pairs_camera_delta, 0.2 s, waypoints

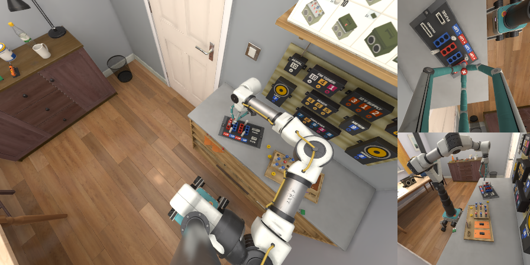R 230 -81 995, -3 43 90, -99 10 -8, 12, tips 0 -12 199, 11 6 199, -11 6 199. Base. Camera 1045, 0 -40 -92

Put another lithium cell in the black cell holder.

position x=-18 y=+13 z=+64 rotation rx=+0.2 ry=-0.2 rz=-0.5 grip=-12 thumb thumb_x=+0 thumb_y=+9 thumb_z=-3 index index_x=-13 index_y=-8 index_z=-5 middle middle_x=+12 middle_y=-7 middle_z=-5 | base forward=+0 left=+1 turn_left=+0.0
